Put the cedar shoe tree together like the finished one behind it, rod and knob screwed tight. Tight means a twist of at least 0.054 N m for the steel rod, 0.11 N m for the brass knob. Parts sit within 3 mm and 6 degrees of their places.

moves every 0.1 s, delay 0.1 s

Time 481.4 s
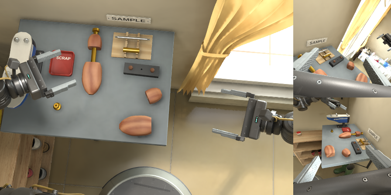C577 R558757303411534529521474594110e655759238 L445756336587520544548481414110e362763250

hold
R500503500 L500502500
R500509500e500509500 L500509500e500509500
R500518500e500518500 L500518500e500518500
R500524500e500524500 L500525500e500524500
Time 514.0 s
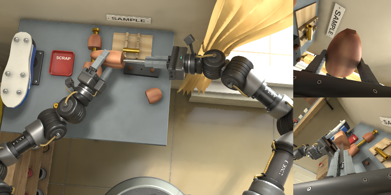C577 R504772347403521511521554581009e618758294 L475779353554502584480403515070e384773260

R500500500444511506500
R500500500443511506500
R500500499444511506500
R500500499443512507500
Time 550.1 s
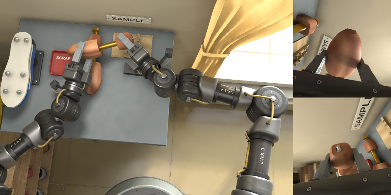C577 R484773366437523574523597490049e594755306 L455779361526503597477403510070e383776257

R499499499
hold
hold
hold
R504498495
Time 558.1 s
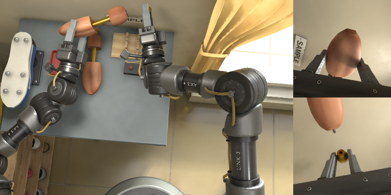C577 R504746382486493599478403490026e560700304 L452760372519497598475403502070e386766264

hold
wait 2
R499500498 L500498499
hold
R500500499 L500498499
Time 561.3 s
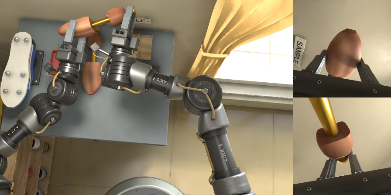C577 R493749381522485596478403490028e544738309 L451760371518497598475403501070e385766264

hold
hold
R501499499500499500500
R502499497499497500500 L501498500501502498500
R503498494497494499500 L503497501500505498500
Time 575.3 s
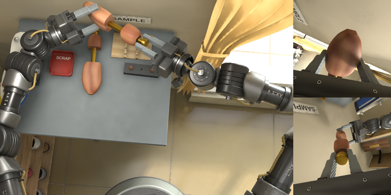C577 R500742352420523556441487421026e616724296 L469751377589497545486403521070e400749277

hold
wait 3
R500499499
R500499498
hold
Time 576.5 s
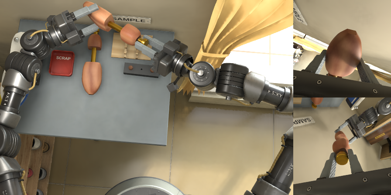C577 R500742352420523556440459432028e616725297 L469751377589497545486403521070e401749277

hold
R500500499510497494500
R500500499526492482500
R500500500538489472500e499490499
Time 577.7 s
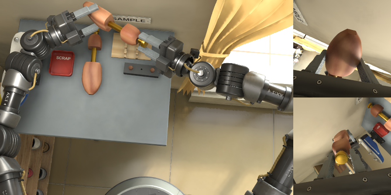C577 R500742352420523555500592462036e616719296 L469751377589497546486403521070e400749277

R500500499544487469500
R500500499544487469500
R500500500544488469500e497490499
R500500500544488468500
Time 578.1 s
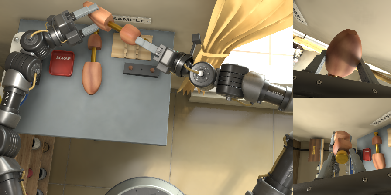C577 R500742352420523556543586527036e616716295 L469751377589497546486403521070e400749277

R500499499543487468500
R500499499544487468500
R500499499544487469500e497492499
R500500499543487469500
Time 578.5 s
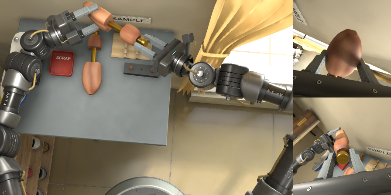C577 R500742352420523556560528575036e615712295 L469751377589497546486403521070e400749277

R500499499544487469500
R500500500544487469500e497492499
R500500500544487469500
R500499499544487469500
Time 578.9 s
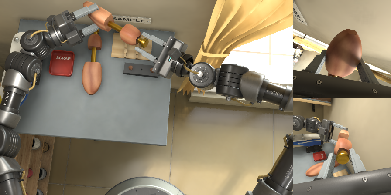C577 R500742352420523556545462581036e614709294 L469751377589497546486403521070e400749277

R500500499544487468500e496491498
R500499499544488469500
R500499499544487469500e495489498
R500499499535490475500
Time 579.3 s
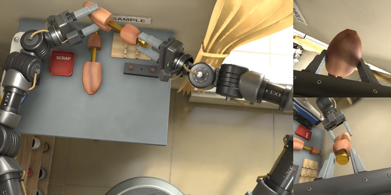C577 R500742352420523556497406535036e612705293 L469751377589497546486403521070e400749277

R500499500518495487500
hold
hold
R500500499499500501464
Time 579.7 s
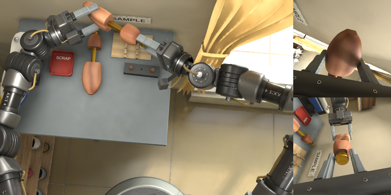C577 R500742352420523556479403511036e611703293 L469751377589497546486403521070e400749277

hold
R500500499500500500500
hold
hold
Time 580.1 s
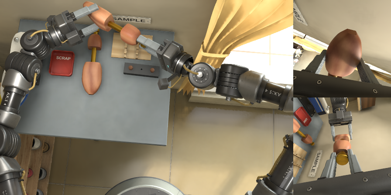C577 R500742352420523556480403511026e611703293 L469751377589497546486403521070e400749277

hold
R500499500491503507500
R500499499474508519500
R500500499461511527500
R501500500457512531500e503507501
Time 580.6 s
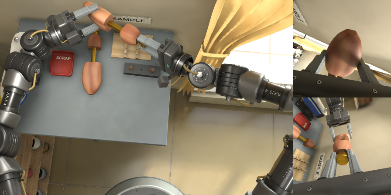C577 R500742352420523556492404528026e612704293 L469751377589497545486403521070e400749277

R501500500456513531500
R500500499457513531500
R500500499456513531500
R500500499456513531500
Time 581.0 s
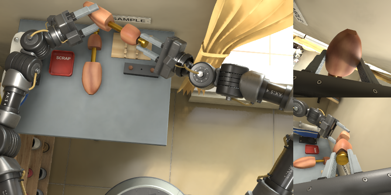C577 R500741352420523556532437571026e613707294 L469751377589497545486403521070e400749277

R500500499456513531500e502506501
R500500499456512531500
R500500499455512531500
R500500499456513531500e502506501
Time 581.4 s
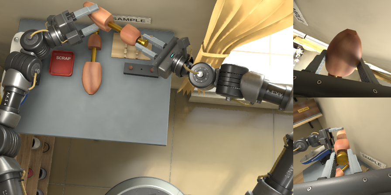C577 R500742352420523556559509580026e614711295 L469751377589497545486403520070e401749277

R500500499456513531500
R500500499456512531500
R500500499456512531500e501506501
R500500499456513531500
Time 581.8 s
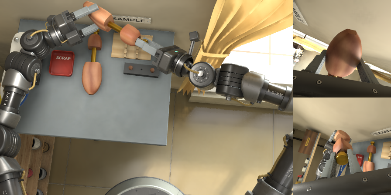C577 R500742352420523556550576541026e615715295 L469751377589497545486403520070e401749277

R500499499456513531500
R500500499457512530500
R500500499456512531500e501506501
R501500499456512531500
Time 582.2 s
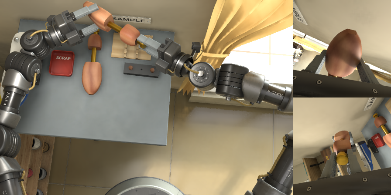C577 R500742352420522556511597477026e616718296 L469751377589497545486403521070e401749277

R500500499456512531500
R500500499455512531500
R500499499456512530500e501503500
R500499499456512531500
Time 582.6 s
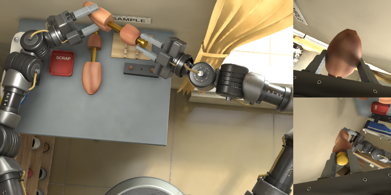C577 R500742352420522556460551424026e616722296 L469751377589496546485403521070e400749277

R500499498456512531500
R500499498456512531500e500506501
R500500499465509525500
R500500499483504513500
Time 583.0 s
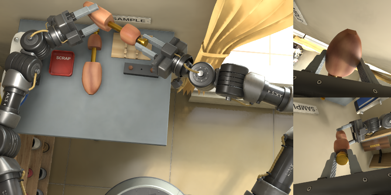C577 R500742352421523556439477424026e616724297 L469751377589496546485403521070e400749277

R500499499495501504500
hold
hold
hold
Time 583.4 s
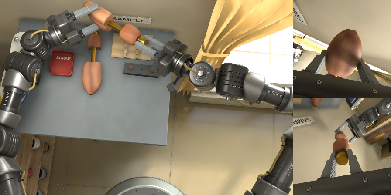C577 R500742352421523556440458432026e616725297 L469751377589496546485403521070e400749277

R501499499500499500510
hold
hold
hold
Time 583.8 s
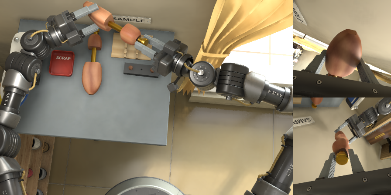C577 R500742352420523556440459431036e617725297 L469751377589497546486403521070e400749277

R500500499510497493500
R500500499526493481500
R500500500539489473500e499491499
R499499499543487469500
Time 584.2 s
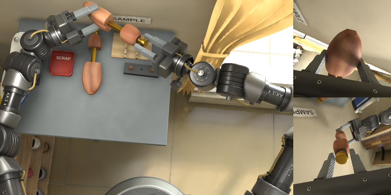C577 R500742352420523556441487421036e617725296 L469751377589497546486403521070e400749277

R500499499544487469500
R500499499544488469500
R501501500544488469500e499492499
R500500500544487468500
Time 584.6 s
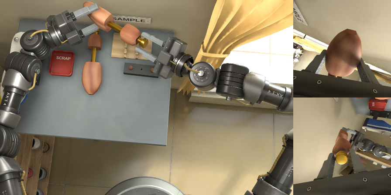C577 R500742352420523556466559427036e617721296 L469751377589497546486403521070e400749277

R500499499544487468500
R500499499543488469500
R500499499544487469500e497491499
R500500500544487468500
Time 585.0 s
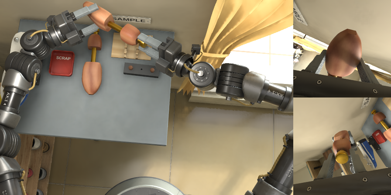C577 R500742352420523556512597477036e616718296 L469751377589497546486403521070e400749277

R500500500545487468500
R500500499544487469500
R500500499544487469500e497491499
R500499499544487469500
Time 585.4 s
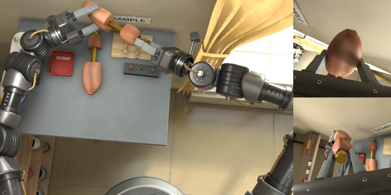C577 R500742352420523555551576541036e615715295 L469751377589497546486403521070e400749277

R500499499544488469500
R500499499544488469500
R500500500543487469500e497490498
R500500500544487469500
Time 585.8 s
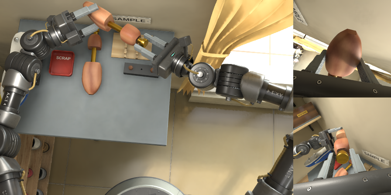C577 R500742352420523556560519578036e615711295 L469751377589497546486403521070e400749277

R500499499544487469500
R500499499544487468500
R500499499544487468500e495489499
R500500499543488469500
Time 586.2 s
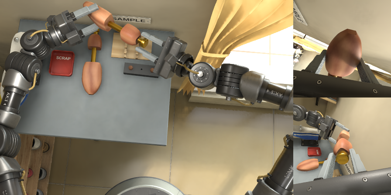C577 R500742352420523556531437571036e613708294 L469751377589497545486403521070e400749277

R500499499544487469500
R500500500544487469500e496491498
R500499500535490476500
R500500499518495487500
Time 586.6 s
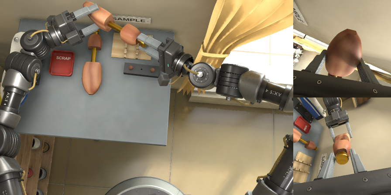C577 R500742352420523556486403520036e612704293 L469751377589497545486403521070e400749277

hold
hold
R500500500499500501464
hold
